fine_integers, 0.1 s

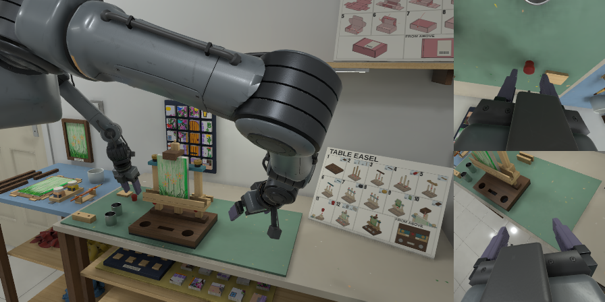R 487 -237 204, 28 68 -68, 93 -38 0, 94. L 478 423 60, 31 15 -94, -43 91 0, 49. Base. Camera -92 -727 605, 68 68 -29, 71 -71 0
48707,-23708,20368,-20946,-14100,-9219,9370,47799,42326,6044,-6084,27313,1142,4888,0,0,0

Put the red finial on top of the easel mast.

48695,-23762,20389,-20951,-14099,-9211,9371,48279,42362,3445,-6081,27308,1125,4828,6,2,1
